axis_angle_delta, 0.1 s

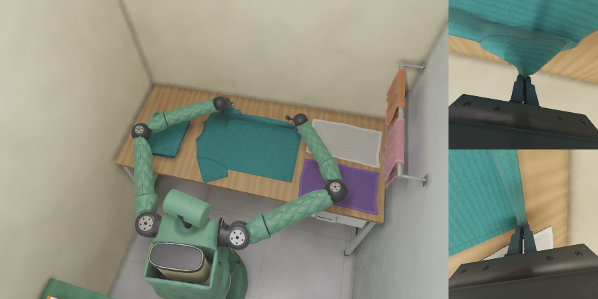R 882 -544 895, 45 -6 -89, 88 -12 45, 5. L 965 -57 982, 62 -8 -78, 14 99 0, 4. Base. Camera -448 -414 2698, 52 16 -84, 15 -98 -10

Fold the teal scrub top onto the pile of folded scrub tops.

right position: -1.4 0.2 0.1; rotation: -0.22 -0.98 0.00 3.9; gripper: 0.6
left position: -3.8 0.6 -0.2; rotation: -0.42 -0.91 0.00 1.1; gripper: 0.1
base: 0.0 0.0 0.0
